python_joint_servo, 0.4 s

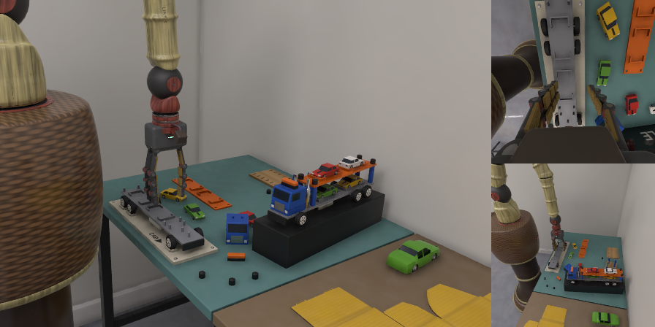R joints 9 14 62 100 0 3 -86, 382 -58 93, 1 0 -100, 98 -22 1, 65. Torso joints 398. Base. Camera -354 -944 573, 72 62 -33, 66 -75 4
arm.servo_j([0.165, 0.239, 1.087, 1.744, -0.006, 0.061, -1.506])
arm.gripper.move(0.065)
torso.move(0.398)
base.move(0.000, 0.000, 0.000)

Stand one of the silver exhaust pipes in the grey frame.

arm.servo_j([0.208, 0.351, 0.955, 1.556, -0.005, 0.269, -1.404])
